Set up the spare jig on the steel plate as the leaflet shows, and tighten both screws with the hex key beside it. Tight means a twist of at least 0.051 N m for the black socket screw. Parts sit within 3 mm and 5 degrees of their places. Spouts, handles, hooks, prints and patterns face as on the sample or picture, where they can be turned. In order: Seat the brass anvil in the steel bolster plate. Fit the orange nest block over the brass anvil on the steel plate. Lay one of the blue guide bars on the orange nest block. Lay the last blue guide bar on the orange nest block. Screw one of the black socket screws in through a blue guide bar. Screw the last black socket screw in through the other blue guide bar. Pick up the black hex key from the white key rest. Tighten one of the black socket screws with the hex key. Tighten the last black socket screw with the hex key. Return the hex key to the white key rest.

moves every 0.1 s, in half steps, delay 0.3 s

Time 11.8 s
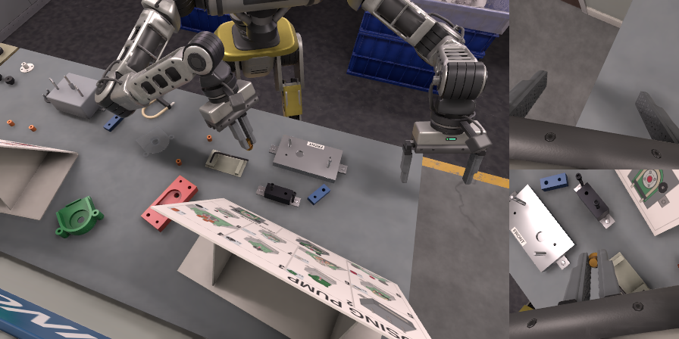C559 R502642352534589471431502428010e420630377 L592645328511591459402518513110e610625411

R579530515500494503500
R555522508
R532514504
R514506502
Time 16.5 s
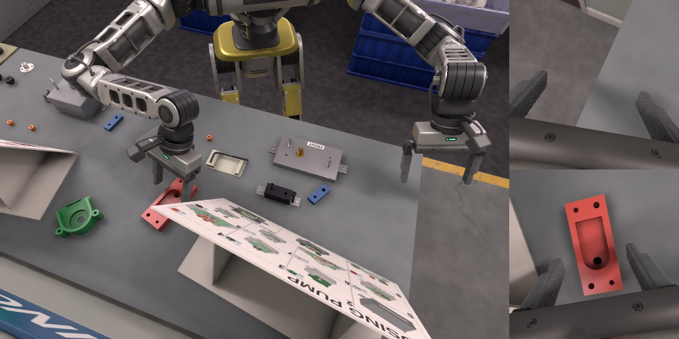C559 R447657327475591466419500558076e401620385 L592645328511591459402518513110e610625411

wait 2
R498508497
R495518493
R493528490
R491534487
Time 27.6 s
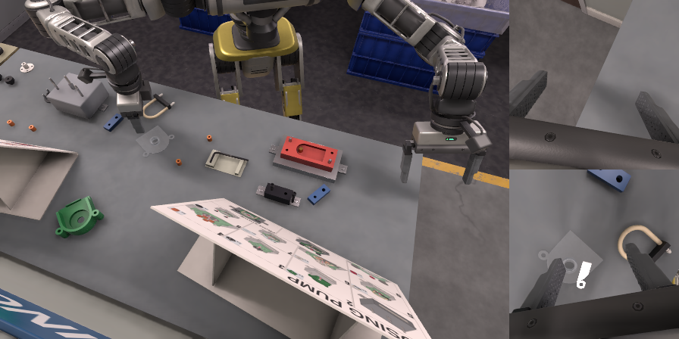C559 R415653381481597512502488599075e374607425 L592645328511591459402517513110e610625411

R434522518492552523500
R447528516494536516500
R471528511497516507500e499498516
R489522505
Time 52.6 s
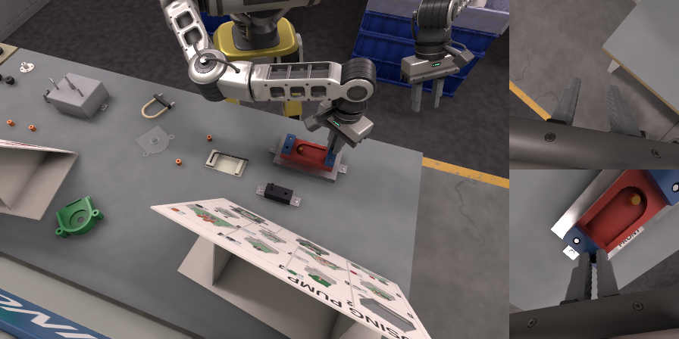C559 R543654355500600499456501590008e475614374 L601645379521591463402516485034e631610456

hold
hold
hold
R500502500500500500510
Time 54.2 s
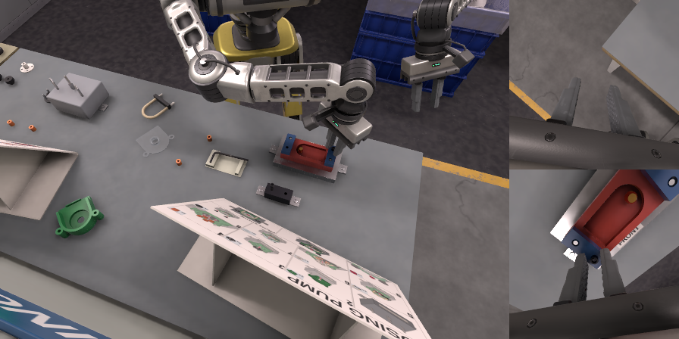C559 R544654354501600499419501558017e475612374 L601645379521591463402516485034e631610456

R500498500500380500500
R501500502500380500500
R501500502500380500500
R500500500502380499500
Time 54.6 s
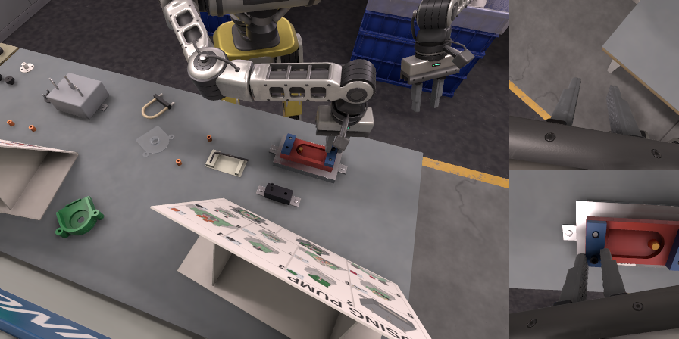C559 R544654354501600500401501484017e475610373 L601645379521591463402516485034e631610456

R498500501502380499500
R498500501499380498500
R500498500499380498500
R500498500500380500500
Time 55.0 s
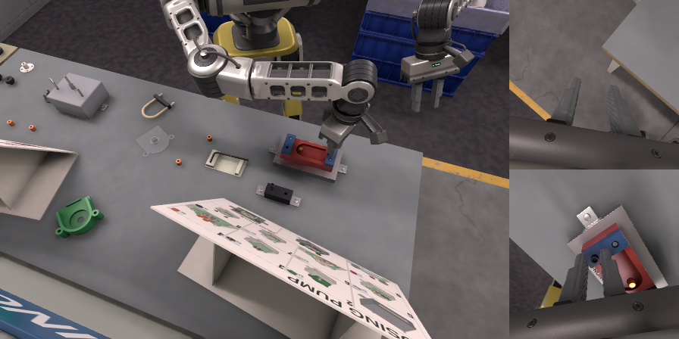C559 R544654355500600501451501413017e475609373 L601645379521591463402516485034e631610456

R500500500500380500500
R500500500500380500500e504500502
R500500500500380500500
R500500500500380500500
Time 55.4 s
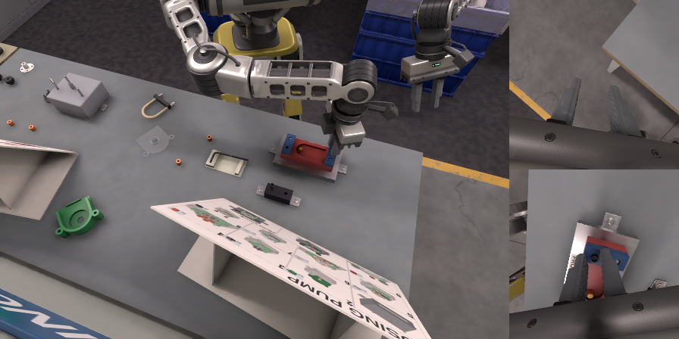C559 R543654355500600501548501412017e475607373 L601645379521591463402516485034e631610456

R499500498500380500500
R499500498500380500500
R500500500500380500500
R500498500500380500500
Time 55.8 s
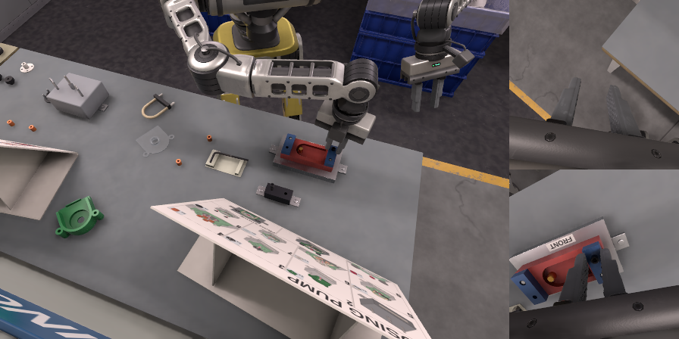C559 R543654355499600500596501471017e475607374 L601645379521591463402516485034e631610456

R500498500500380500500
R500500500500390500500
R500500500500408500500
R500500500500438500483
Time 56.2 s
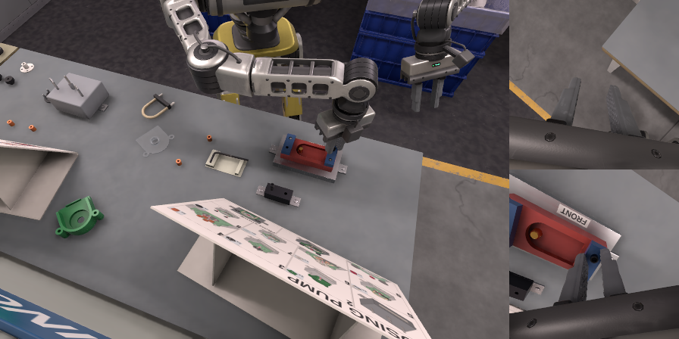C559 R543654355499600499582501557017e474606373 L601645379521591463402516485034e631610456

R500500500500472500500
hold
hold
R500500500500518500500
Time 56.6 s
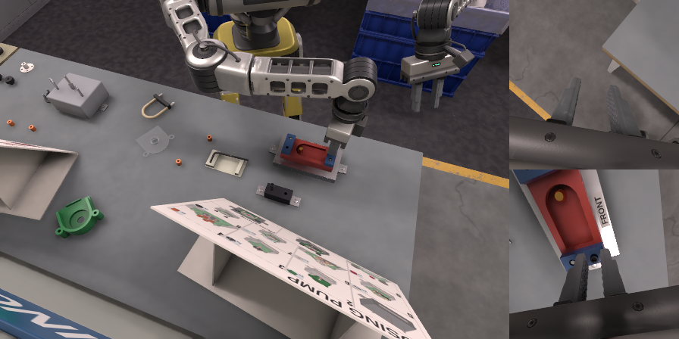C559 R543654355500600499536501593008e474606373 L601645379521591463402516485034e631610456

R500500500500548500500
R500500500500578500500e503508500
R500500500500602500500
R500500500500616500500
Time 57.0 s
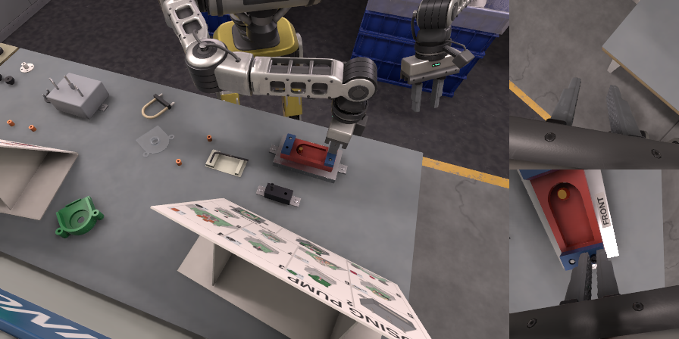C559 R543654355500600499545501589008e474606373 L601645379521591463402516485034e631610456

R500500500500620500500
R500500500500620500500
R500500500500620500500
R500500500500620500500
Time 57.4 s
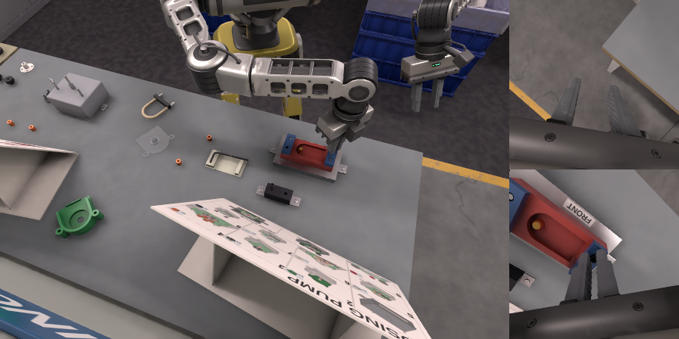C559 R543654355499600500595501532008e475607373 L601645379521591463402516485034e631610456

R500500500500620500500
R500500500500620500500e500510500 Le500498500
R500500500500620500500
R500500500500620500500
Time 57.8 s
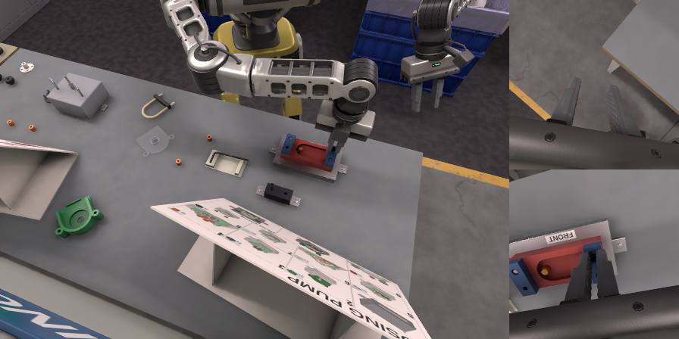C559 R544654355499600501578501437008e475607374 L601645379521591463402516485034e631610456

R500500500500620500500
R500500500500620500500
R500500500500620500500
R500500500500620500500
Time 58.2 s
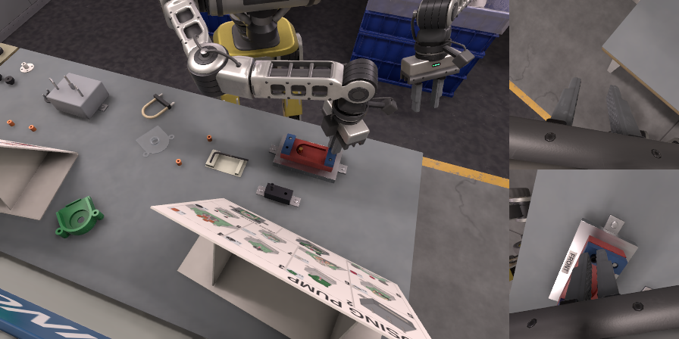C559 R544654355500600501510501401008e475609373 L601645379521591463402516485034e631610456

R500500500502620499500
R500500500502620499500e500512500
R500500500500620500500
R500500500500620500500
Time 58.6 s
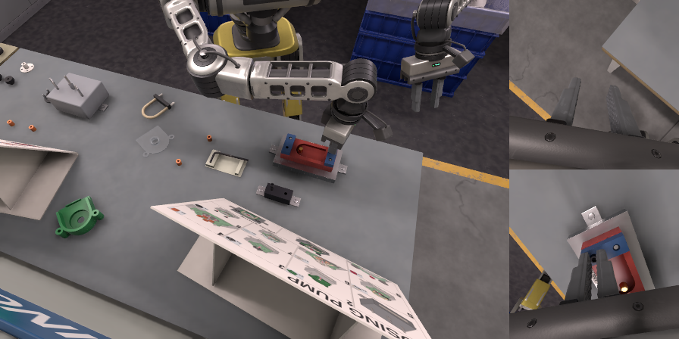C559 R544654354501600500429501430008e474609373 L601645379521591463402516485034e631610456

R500500500500620500500
R500502500500620500500
R500502500500620500500
R500502500500620500500
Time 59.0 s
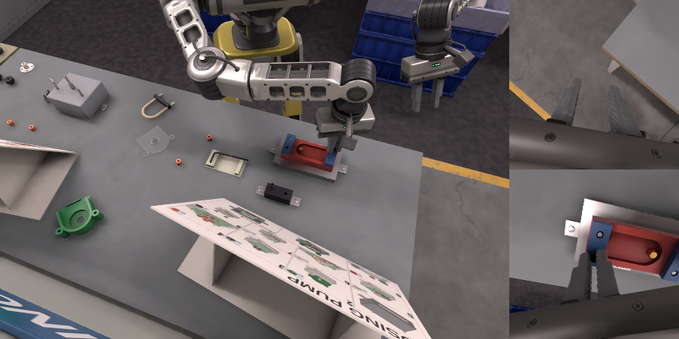C559 R544654354501600500401501512008e474611374 L601645379521591463402516485034e631610457

R500502500500620500500
R500502500500610500500
R500502500500592500500e507512503
R500500500500564500500
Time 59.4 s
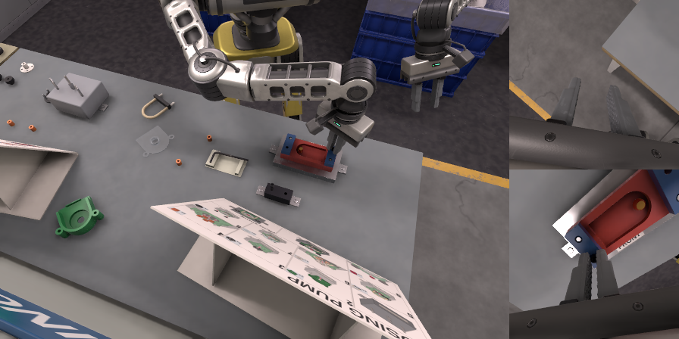C559 R543654354500600499447501585008e475612374 L601645379521591463402516485034e631610457

R500500500500530500500
hold
hold
R500500500500498500510
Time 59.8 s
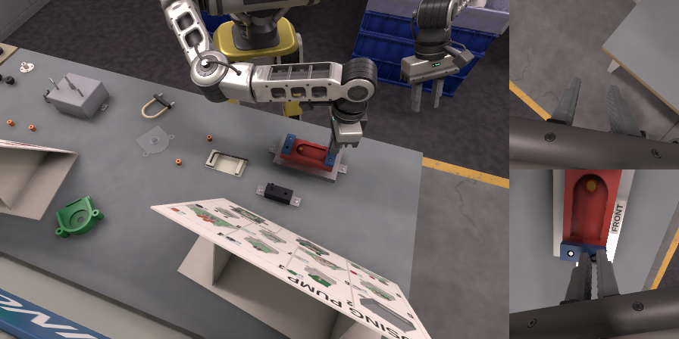C559 R543654355500600499504501600008e476614374 L601645379521591463402516485034e631610457

R500500500500500500509
hold
hold
R500500500500494500500
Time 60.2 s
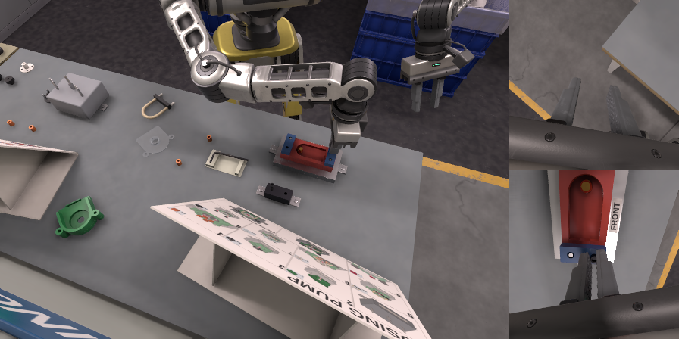C559 R543654355500600499504501600018e476614374 L601645379521591463402516485034e631610456

R500500500500468500500
R500500500500436500500
R500500500500408500500
R500500500500390500500
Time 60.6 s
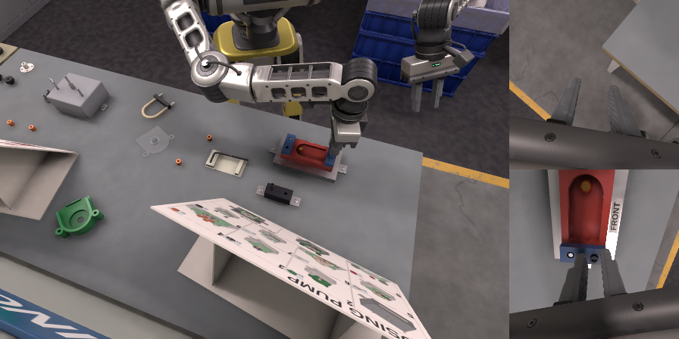C559 R543654355500600499500501600017e476614374 L601645379521591463402516485034e631610456

R502500499500382500500
R502500499502380499500
R500500500502380499500
R500500500500380500500
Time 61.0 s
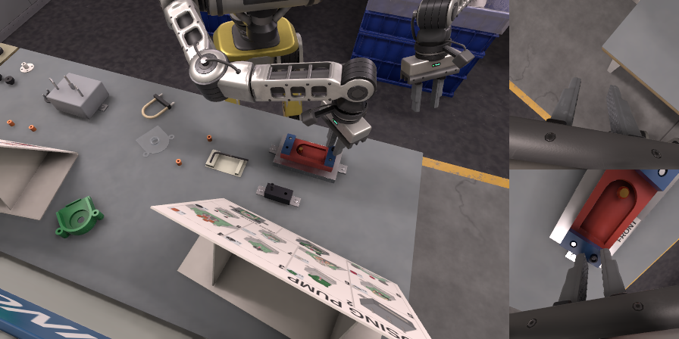C559 R544654354500600499426501568017e475612374 L601645379521591463402516485034e631610456

R501500502499380498500
R501500502499380498500
R498500501500380500500
R500500500500380500500
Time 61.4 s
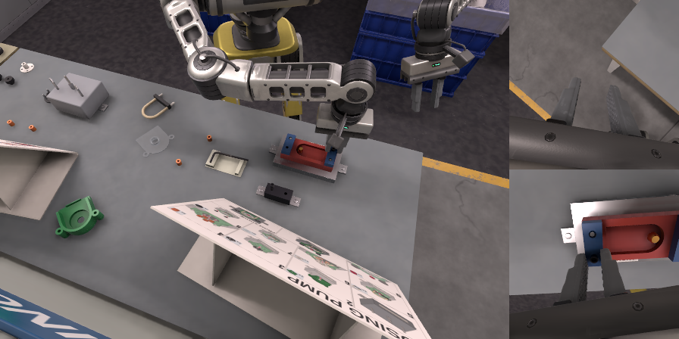C559 R544654354501600500400501496017e474610373 L601645379521591463402516485034e631610456

R500500500500380500500
R500500500500380500500e501500502
R500500500500380500500
R500500500500380500500
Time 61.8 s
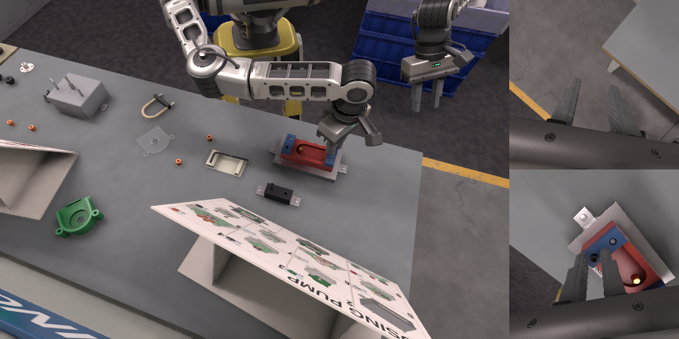C559 R544654355501600501441501419017e474609373 L601645379521591463402516485034e631610456

R500500500500380500500
R500500500500380500500
R500500500500380500500
R498500501500380500500
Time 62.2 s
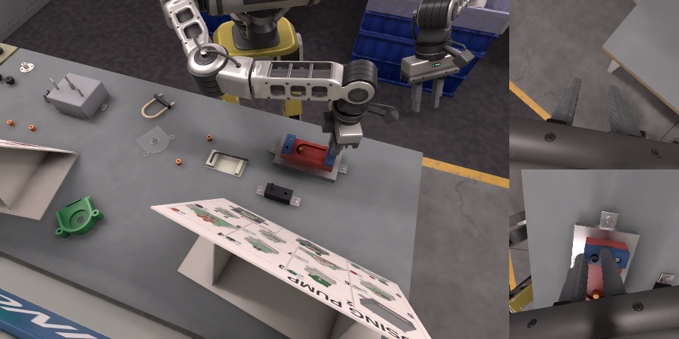C559 R543654355500600501526501403017e475608374 L601645379521591463402516485034e631610456

R498500501500380500500
R499500498500380500500
R500500500500380500500
R500500500500380500500
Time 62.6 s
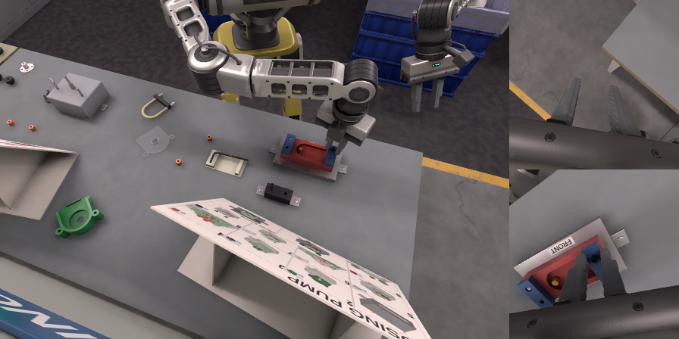C559 R543654355499600500596501471017e475607373 L601645379521591463402516485034e631610456

R500500500500380500500
R500500500501382502500
R500500500501398502500e498504501
R502500499500420500483
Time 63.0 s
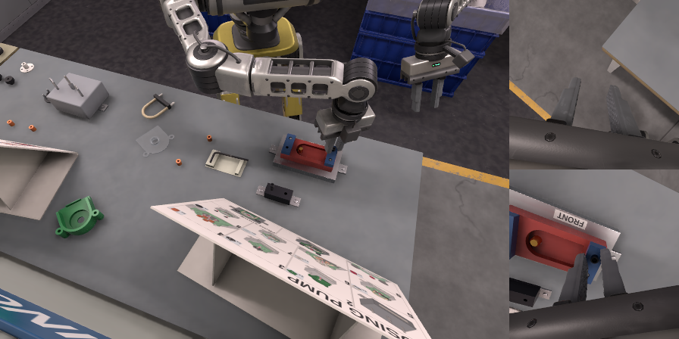C559 R543654355499600499588501547017e474606373 L601645379521591463402516485034e631610456

R500500500500454500500
R500500500500484500500
R500500500
R500500500500506500500
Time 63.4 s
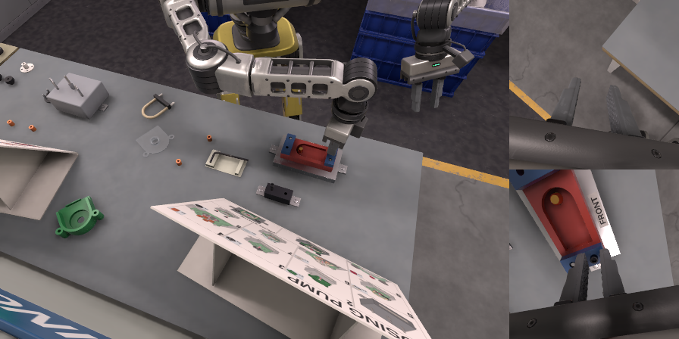C559 R543654355499600499539501592008e474606373 L601645379521591463402516485034e631610456

R500500500500532500500
R500500500500564500500
R500500500500592500500
R500500500500610500500
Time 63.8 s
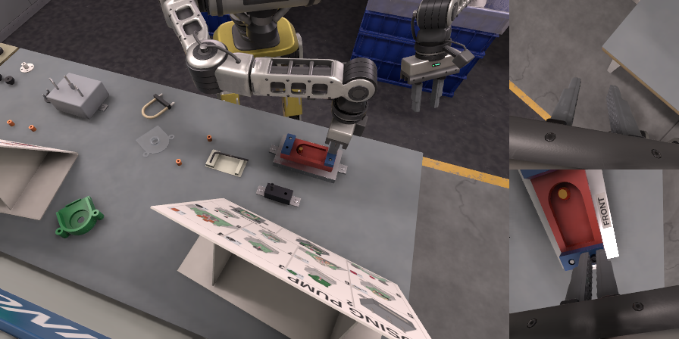C559 R543654355499600499545501589007e474606373 L601645379521591463402516485034e631610456

R500500500500618500500
R500500500500620500500
R500500500500620500500
R500500500500620500500e502510499
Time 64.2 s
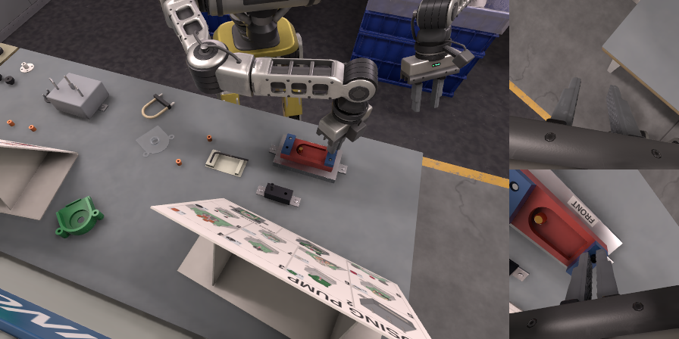C559 R543654355499600500590501543007e475606373 L601645379521591463402516485034e631610456

R500500500500620500500
R500500500500620500500
R498500501500620500500
R498500501500620500500
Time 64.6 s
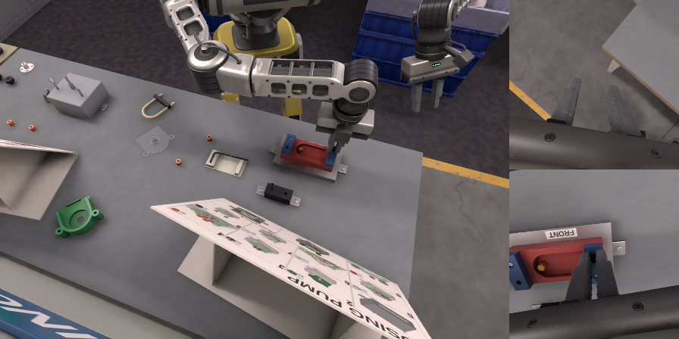C559 R544654355499600501584501446007e475608374 L601645379520591463402516485034e631611456

R498500501500620500500
R498500501501620502500
R498500501501620502500
R498500501500620500500e500514500 L500500500
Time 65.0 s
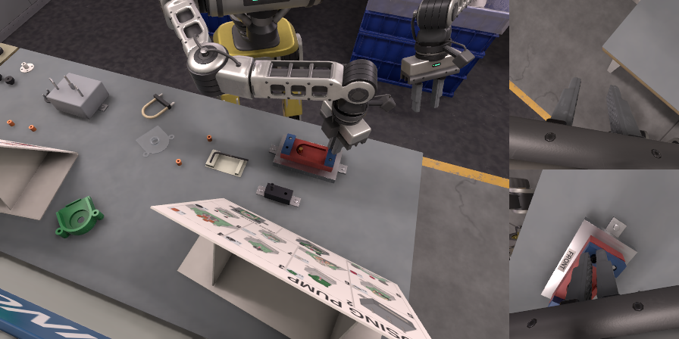C559 R544654355500600501522501402007e474608373 L601645379520591463402516485034e631611456

R498500501500620500500
R498500501500620500500
R498500501500620500500
R500500500502620499500
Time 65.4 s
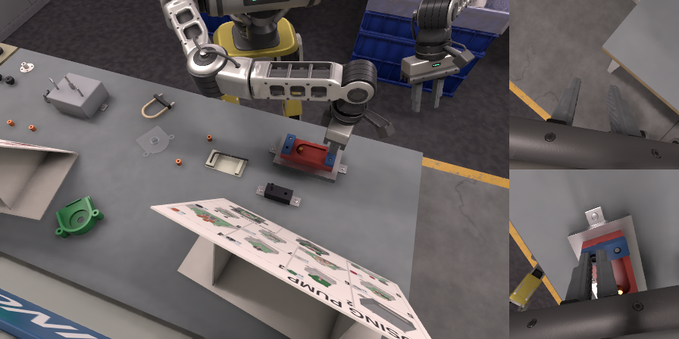C559 R544654354501600500437501422007e474610373 L601645378521591463402516485034e631610456

R501500502502620499500
R500500500500620500500
R500500500500618500500
R500500500500620500500
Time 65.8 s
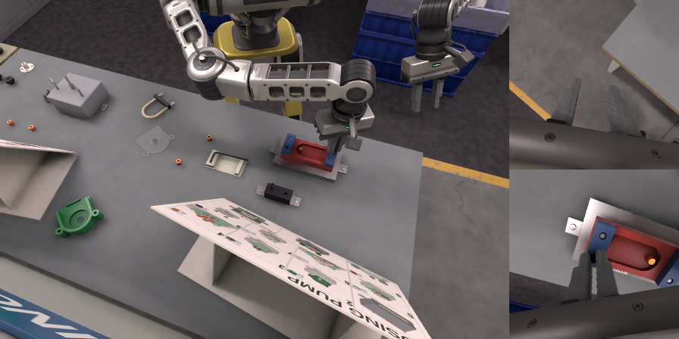C559 R543654354501600500400501501007e474611373 L601645379521591463402516485034e631610456

R500500500500620500500
R500500500500616500500
R500500500500602500500
R500500500500582500500e505514504
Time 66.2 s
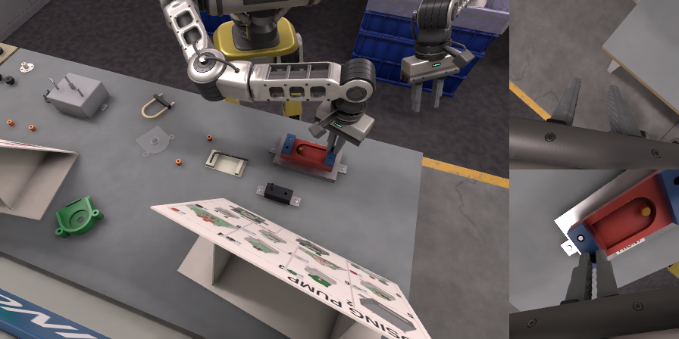C559 R543654354501600499438501578007e475612374 L601645379521591463402516485034e631610456

R500500500500546500500
R500500500500516500500
hold
hold
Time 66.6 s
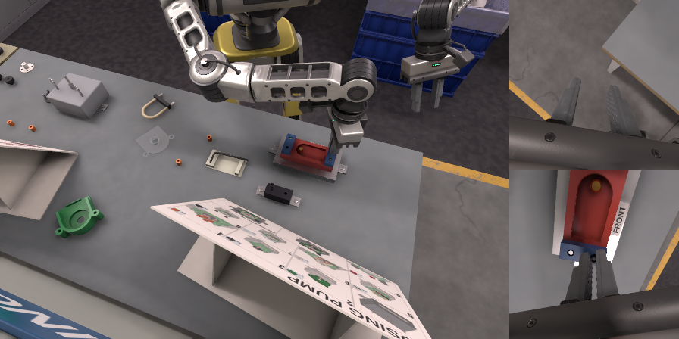C559 R543654355500600499503501600007e476614374 L601645379521591463402516485034e631610456

R500500500500500500510
hold
R500502500500494500500
R500502500500468500500
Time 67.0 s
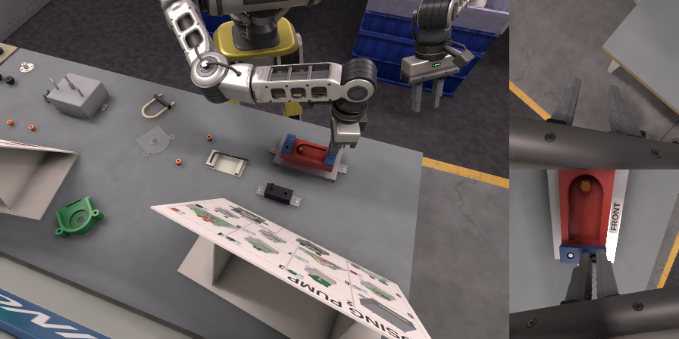C559 R543654355500600499504501600010e476614374 L601645379521591463402516485034e631610456

R500500500500438500500
R500498500500410500500
R500498500500394500500
R500498500500402500500
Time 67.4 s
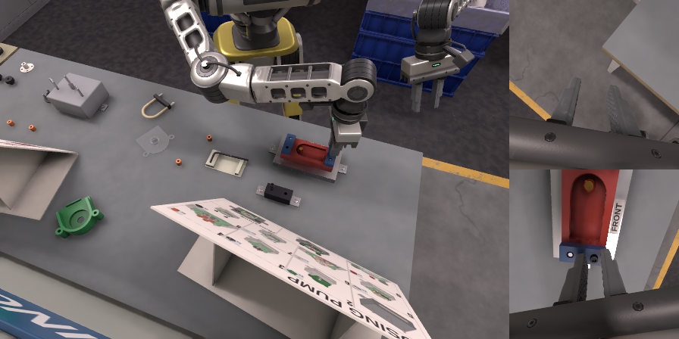C559 R543654355500600499488501599017e475614374 L601645379521591463402516485034e631610456

R500500500500422500483
R500500500500456500500
R500500500500484500500
hold
